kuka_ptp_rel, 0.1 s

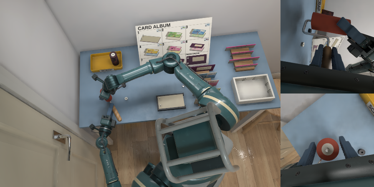R joints 84 15 -88 77 -112 70 -138, 592 -3 915, 39 17 -91, 40 -92 0, 60. L joints 17 26 -32 96 -74 32 17, 509 23 894, 46 -89 -2, 2 -2 100, 21. Torso joints 368. Base. Camera 46 183 2119, 29 -24 -93, -76 -65 -7

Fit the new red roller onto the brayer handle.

R: PTP_REL {A1 1.38, A2 1.41, A3 0.58, A4 2.96, A5 0.75, A6 1.68, A7 1.11}
L: PTP_REL {A1 -0.04, A2 0.05, A3 -0.03, A4 0.14, A5 -0.07, A6 -0.08, A7 0.07}
L: GRIP(0.4)
